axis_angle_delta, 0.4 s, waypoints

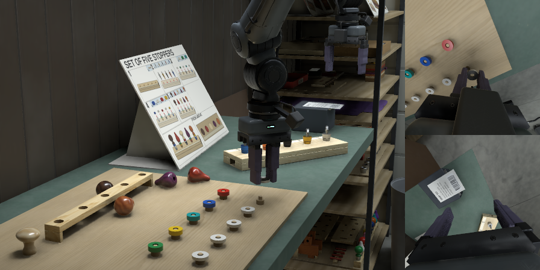R 359 -330 201, 0 0 -100, -96 27 0, 94. L 364 339 63, 0 0 -100, -65 -76 0, 26. Base. Camera -46 1482 439, 42 -88 -23, -90 -43 -1

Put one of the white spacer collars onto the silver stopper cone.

right position: 0.0 0.0 0.0
left position: -0.2 -15.8 2.7; rotation: -0.02 0.05 -1.00 2.6; gripper: 0.1
base: 0.0 0.0 0.0
